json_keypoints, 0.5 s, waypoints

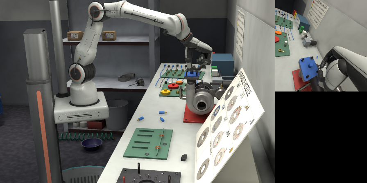R 631 -268 1034, 6 2 -100, 95 31 6, 1, tips 24 49 155, 26 80 157, 9 62 96, -14 59 86, -30 57 78. Base. Camera 27 -1835 1450, 17 94 -30, 98 -19 -3
{"arm": {"points": [623.7, -270.7, 1153.3, 620.8, -271.3, 1032.9, 640.4, -264.8, 1034.2], "thumb": [24.4, 49.4, 155.0], "index": [26.2, 80.4, 157.5], "middle": [9.2, 62.2, 95.8], "ring": [-14.3, 59.0, 85.5], "little": [-30.3, 56.9, 77.6]}, "base": [0.0, 0.0, 0.000]}

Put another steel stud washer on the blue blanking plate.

{"arm": {"points": [622.2, -271.5, 1151.8, 619.6, -272.0, 1031.4, 638.5, -265.7, 1032.6], "thumb": [25.2, 52.7, 153.7], "index": [26.9, 76.6, 154.9], "middle": [9.2, 62.3, 95.4], "ring": [-14.4, 59.1, 85.7], "little": [-29.5, 56.8, 77.9]}}
